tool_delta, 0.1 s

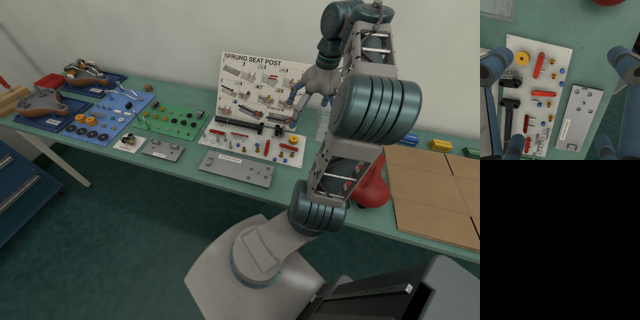R 233 415 520, 0 100 0, -77 0 -64, 149, tips 0 -83 158, 84 0 158, 0 84 158, -84 0 158. Camera 1465, 0 79 61, 100 0 0

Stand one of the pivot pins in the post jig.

R486505508500499500483t500511499i490500499m500490499r510500499
